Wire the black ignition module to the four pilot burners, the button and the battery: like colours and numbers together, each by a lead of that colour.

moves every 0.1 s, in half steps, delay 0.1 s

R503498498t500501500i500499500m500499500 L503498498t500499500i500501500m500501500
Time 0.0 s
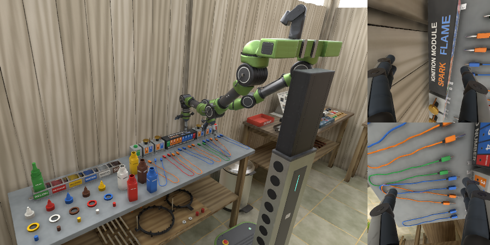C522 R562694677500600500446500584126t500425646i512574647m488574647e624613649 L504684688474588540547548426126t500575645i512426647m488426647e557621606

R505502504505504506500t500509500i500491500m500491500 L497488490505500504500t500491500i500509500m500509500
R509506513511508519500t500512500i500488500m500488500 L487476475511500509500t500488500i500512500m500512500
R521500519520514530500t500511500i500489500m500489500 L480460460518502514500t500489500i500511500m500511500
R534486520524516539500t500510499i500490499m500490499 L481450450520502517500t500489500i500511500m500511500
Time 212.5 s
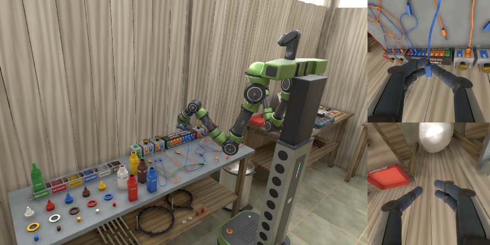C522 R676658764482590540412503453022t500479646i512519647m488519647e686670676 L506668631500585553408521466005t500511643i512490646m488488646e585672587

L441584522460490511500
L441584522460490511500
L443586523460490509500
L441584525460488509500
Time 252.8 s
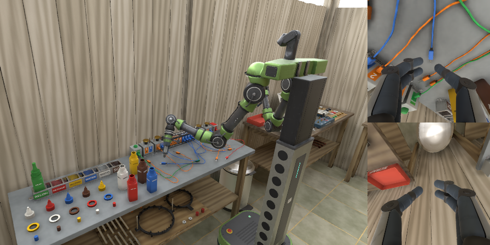C522 R676658764482590540412503453022t500479646i512519647m488519647e686670676 L478704605486599506497506400022t500520645i512481646m488481646e567665592

hold
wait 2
L501514498501498498500
L500532500499496494500
L500550500499494492500
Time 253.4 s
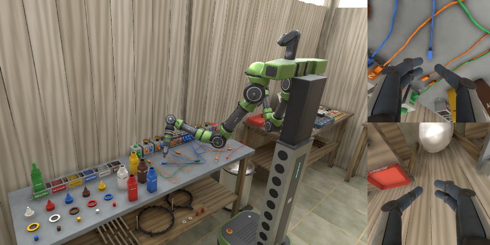C522 R676658764482590540412503453022t500479646i512519647m488519647e686670676 L478706605487599506498506400022t500520645i512481646m488481646e567665592

L500560500499494492500
L501560498
L501554498
L503542500501500498500
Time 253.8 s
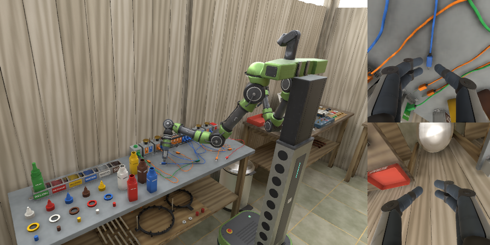C522 R676658764482590540412503453022t500479646i512519647m488519647e686670676 L478716605491599505501505400022t500520645i512481646m488481646e565664593

L503534500
L503520500
hold
hold
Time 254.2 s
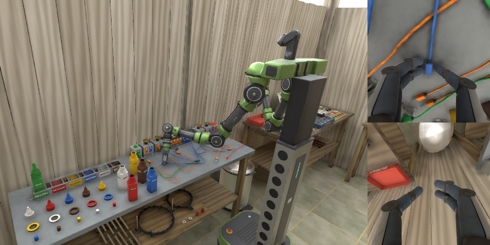C522 R676658764482590540412503453022t500479646i512519647m488519647e686670676 L478721605492600505501505400022t500520645i512481646m488481646e565663593

Lt500500501
hold
Lt500497501i500504500m500504500
Lt500496500i500505500m500505500
Lt500495500m500505500
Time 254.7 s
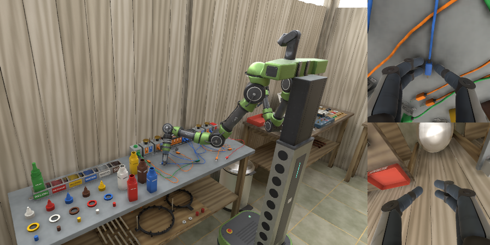C522 R676658764482590540412503453022t500479646i512519647m488519647e686670676 L478721605492600505501505400018t500518646i512483647m488484647e565663593

Lt500495500i500505500m500505500
Lt500495500i500505500m500505500
Lt500495500i500505500m500502500
Lt500499500i500501500
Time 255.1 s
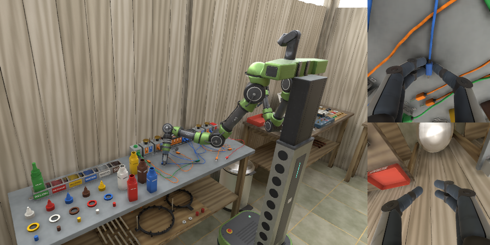C522 R676658764482590540412503453022t500479646i512519647m488519647e686670676 L478721605492600505501505400011t500515646i512487647m488487647e565663593

Lt500489495i500507496m500508496
Lt500479490i500515493m500516493
Lt500473485i500520490m500521490
L503500500t500475486
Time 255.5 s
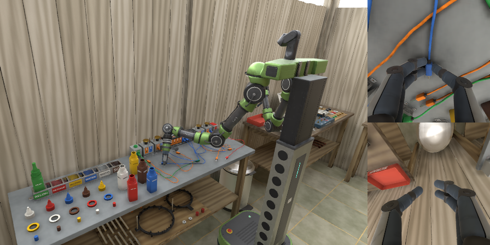C522 R676658764482590540412503453022t500479646i512519647m488519647e686670676 L478722605492600505501505400007t500512644i512488646m488488646e565664593

L506488499t500476487i500520490m500521490
L510474498i500520491
L515458497t500482491i500516493m500516493
L520450498t500484493i500514494m500515494
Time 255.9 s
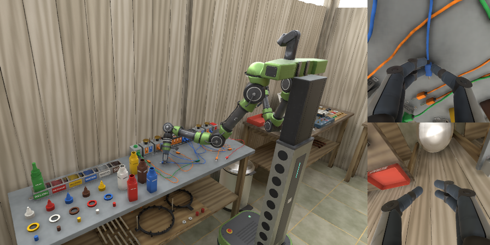C522 R676658764482590540412503453022t500479646i512519647m488519647e686670676 L479718605492600505501505400006t500512644i512488646m488488646e566664592

L520456501
L516466500
L508480499
L504490498
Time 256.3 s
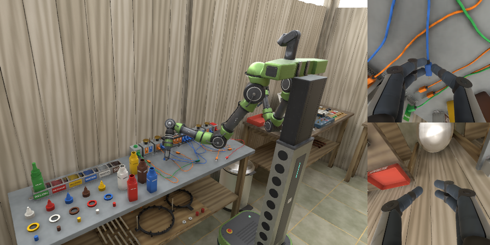C522 R676658764482590540412503453022t500479646i512519647m488519647e686670676 L482712605492600505501506400007t500512644i512488646m488488646e568665592

hold
hold
L491482508500502503500
L478468518501508506500
L465462528500518503500
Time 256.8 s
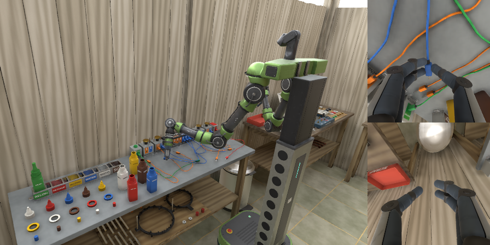C522 R676658764482590540412503453022t500479646i512519647m488519647e686670676 L481710606491599506500506400007t500512644i512488646m488488646e567664593

L460468530501528498500
L463480529503536497500
L470490524504542498500
L475496521504544501500
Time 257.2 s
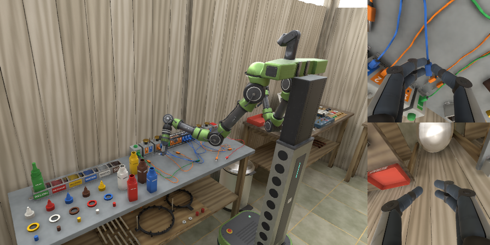C522 R676658764482590540412503453022t500479646i512519647m488519647e686670676 L474705611493599508483506402007t500512644i512488646m488488646e562661595

L476498520504544501500
L475498518504544501500
L474498520504544501500
L474498520504544501500
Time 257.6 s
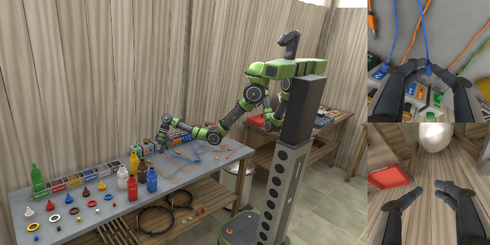C522 R676658764482590540412503453022t500479646i512519647m488519647e686670676 L470705615496599512457509410007t500512644i512488646m488488646e560660596

L474498520503544500500
L474498520503544500500
L474498520504544498500
L475498521506544499500
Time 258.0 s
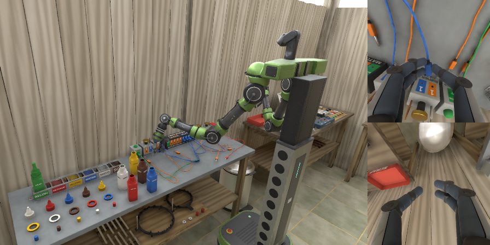C522 R676658764482590540412503453022t500479646i512519647m488519647e686670676 L465706619500599514435511425007t500512644i512488646m488488646e557659596

L472502521504544498500
L473516524503540500500
L473532527503532500500
L477540525503520500500
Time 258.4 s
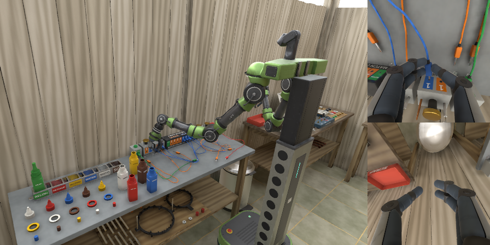C522 R676658764482590540412503453022t500479646i512519647m488519647e686670676 L460707623505599516418513444007t500512644i512488646m488488646e553655597

L484538520t500481490i500516493m500517492
L491524511t500479489i500518492m500519491
Lt500480490i500517493m500518492
Lt500484493i500514495m500515494
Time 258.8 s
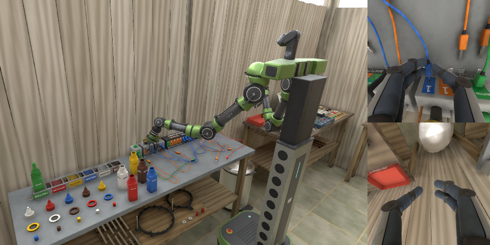C522 R676658764482590540412503453022t500479646i512519647m488519647e686670676 L457713627507598516415514450006t500512644i512488646m488488646e550653598

Li500514494
hold
hold
L498498506498500499500
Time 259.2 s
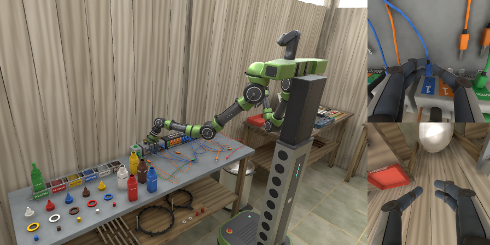C522 R676658764482590540412503453022t500479646i512519647m488519647e686670675 L457713627506598516415514450007t500512644i512488646m488488646e550653598

L493498512497502500500
L488496518497502500500
L486496517
L485496519
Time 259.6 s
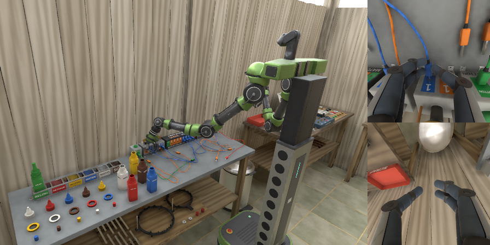C522 R676658764482590540412503453022t500479646i512519647m488519647e686670676 L455713629507599514414514450007t500512644i512488646m488488647e547650600

L486498520t500483491i500515493m500516493
L483496525t500480490i500517492m500518492
L481498523t500478488i500519491m500520490
L482496522502500501500t500477488i500521490m500521490
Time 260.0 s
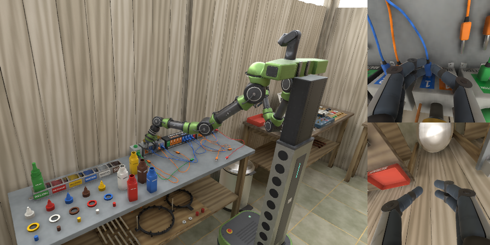C522 R676658764481590540412503453022t500479646i512519647m488519647e686670676 L454714631508599514414514450006t500511643i512487646m488488647e544647602

L486496517t500478488
L497496503
L505496494
L508498493
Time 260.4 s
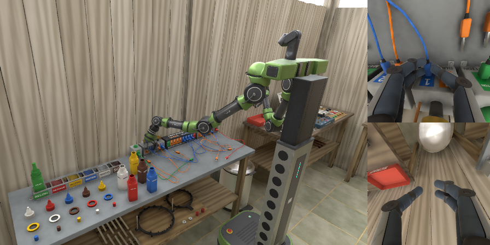C522 R676658764482590540412503453022t500479646i512519647m488519647e686670676 L453713631508599514414514450006t500511643i512488646m488488647e544647602

L507498495
hold
hold
Li500520491
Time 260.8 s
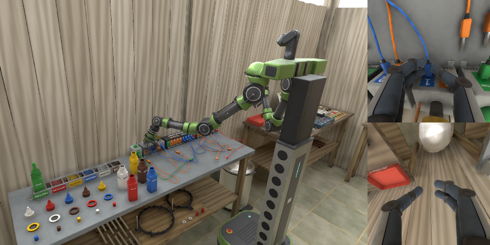C522 R676658764482590540411503454022t500479646i512519647m488519647e686670676 L453713631507599515414514450006t500511643i512488646m488488647e545648602

Lt500485492i500514493m500515493
Lt500498499i500502498m500503498
Lt500508502i500494500m500494500
Lt500509502i500493501m500493500
Lt500509502i500493501m500493500
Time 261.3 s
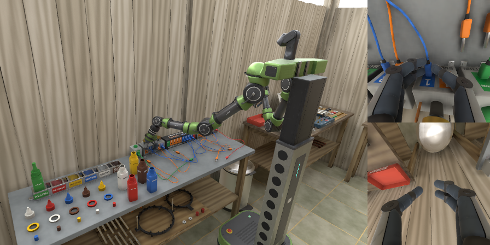C522 R676658764482590540412503453022t500479646i512519647m488519647e686670675 L454713631507599515414514450013t500515644i512485646m488485646e546648601

Lt500504501i500496501m500497500
Lt500501500i500499500
L501494498t500499500
L503476493
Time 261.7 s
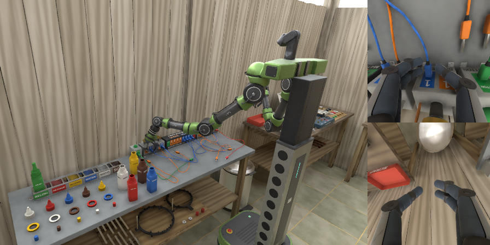C522 R676658764482590540412503453022t500479646i512519647m488519647e686670675 L454713631507599515414514450023t500521646i512481647m488481646e546648601

L511456486
L538448487500508500500
L572452494500518500500
L605468510499530502500
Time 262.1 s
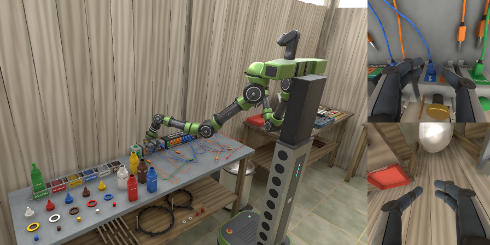C522 R676658764482590540412503453022t500479646i512519647m488519647e686670675 L459706629508599514412513454022t500520646i512481647m488481646e551654599

L626484525499538502500
L637494534499544502500
L641498539500546500500
L639500538500546500500
